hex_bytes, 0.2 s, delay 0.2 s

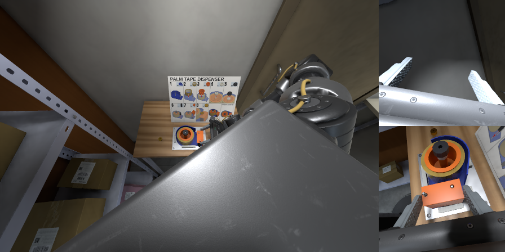R 78 674 323, -70 72 2, 2 0 100, 78. L -4 -270 394, 46 2 89, 71 60 -38, 110. Base. Head -36 60. Camera 748, 0 87 50, 100 0 0

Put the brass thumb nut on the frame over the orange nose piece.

8397F67D2800800800276800800800800800800000800800800800800
